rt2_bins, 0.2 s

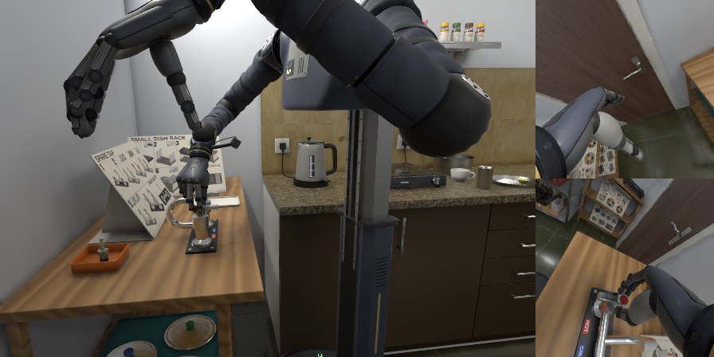R 369 -113 121, 0 0 -100, 52 86 0, 25, tips 15 25 125, 24 64 126, 6 66 125, -10 42 56, -22 41 52. L 494 359 376, 0 0 -100, -100 0 0, 96, tips 15 12 123, 21 -106 124, 4 -106 125, -13 -107 122, -28 -104 102. Base. Camera 491 762 392, -34 -91 -22, -94 35 -1

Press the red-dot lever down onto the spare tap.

0 128 128 128 128 128 128 148 128 122 129 128 135 128 128 133 128 128 127 129 128 127 130 128 128 128 128 128 128 0 128 128 128 128 128 128 128 128 128 128 128 128 128 128 128 128 128 128
